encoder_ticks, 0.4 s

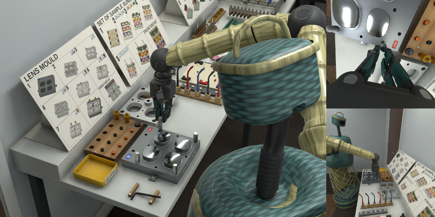R joints 120 32 49 97 -66 -65 -77, 799 -151 99, 0 0 -100, 79 61 0, 15. Torso joints 586. Base. Camera -404 477 1115, 72 -37 -59, -47 -88 -1
3416,2412,2609,3153,1296,1306,1176,15,586,0,0,2048

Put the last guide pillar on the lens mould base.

3404,2412,2612,3152,1286,1311,1181,0,586,0,0,2048
